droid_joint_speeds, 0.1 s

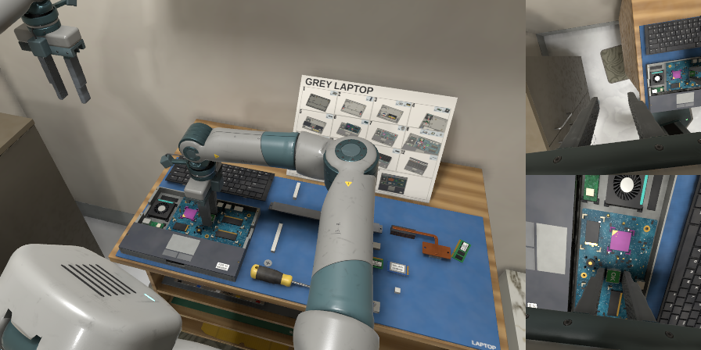R joints 95 13 -98 93 -85 83 0, 593 21 857, 0 0 -100, 98 -19 0, 32. L joints 122 34 -105 60 111 -106 15, 698 340 1154, 0 -1 -100, -19 -98 1, 52. Torso joints 608. Base. Camera -56 -180 1696, 69 6 -72, 8 -100 0

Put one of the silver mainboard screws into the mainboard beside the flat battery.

[0.22, 0.28, 0.12, 0.37, 0.19, 0.15, 0.09, 0.75, 0.00, 0.00, 0.00, 0.00, 0.00, 0.00, 0.00, 0.60, -0.001, 0.000, 0.000, 0.00]
